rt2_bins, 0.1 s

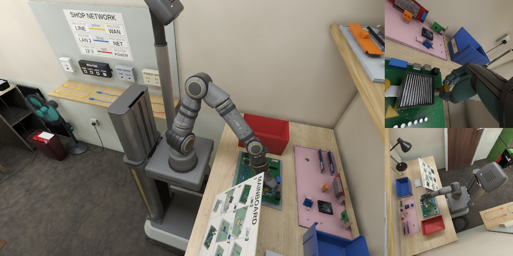R 457 -60 69, 0 0 -100, 79 -62 0, 16, tips 13 25 105, 20 53 105, 5 53 105. Base. Camera 313 -545 839, -25 68 -69, 95 32 -3

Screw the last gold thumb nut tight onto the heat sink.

0 128 128 128 128 129 117 255 128 129 128 128 128 128 128 127 128 128 128 128
